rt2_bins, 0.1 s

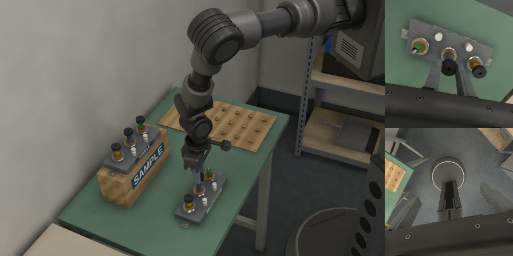R 306 -82 478, 0 0 -100, 0 -100 0, 110. L 55 655 95, 0 0 -100, -73 68 0, 26. Base. Camera -889 1000 1125, 72 -26 -64, -37 -93 -5

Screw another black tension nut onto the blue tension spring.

0 128 128 128 128 128 128 0 129 129 126 128 128 128 217 128 128 128
